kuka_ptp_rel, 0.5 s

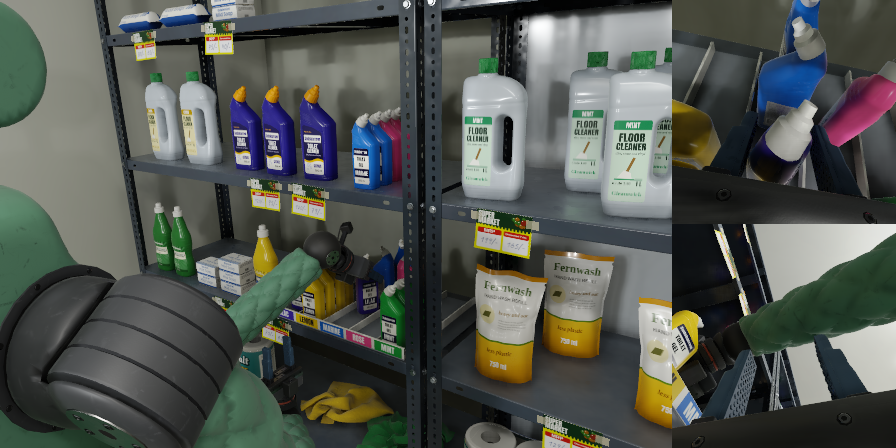R joints 29 3 -50 60 24 102 35, 742 53 -1, 0 0 100, -97 26 0, 55. L joints 41 -1 -30 85 6 -68 16, 992 -88 96, 77 -25 -59, -31 -95 0, 48. Torso joints 694. Base. Camera -236 -583 642, 86 41 -29, 41 -91 -6

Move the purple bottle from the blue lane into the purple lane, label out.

R: PTP_REL {A1 3.60, A2 2.58, A3 -8.42, A4 -0.06, A5 6.96, A6 2.43, A7 35.01}
L: PTP_REL {A1 -3.75, A2 2.95, A3 -0.29, A4 11.68, A5 0.28, A6 -6.87, A7 1.12}
L: GRIP(38.3)
